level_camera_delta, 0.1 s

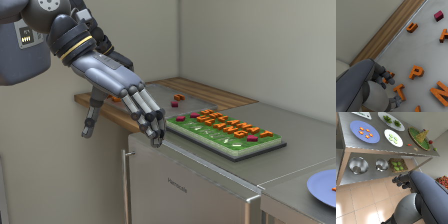R -76 258 714, 0 100 0, 98 0 -21, 96, tips 15 -12 123, 21 106 124, 4 106 125, -13 107 122, -28 104 102. L -182 460 1852, 0 100 -1, -96 0 -26, 15, tips 15 -26 124, 15 -68 125, 6 -43 74, -10 -41 66, -21 -39 59. Base. Camera 510, 0 30 95, 100 2 0

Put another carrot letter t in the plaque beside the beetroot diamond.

R500500499 L499504502501500500500t500500500i500501500m500500500r500500500l500500500 B500500500
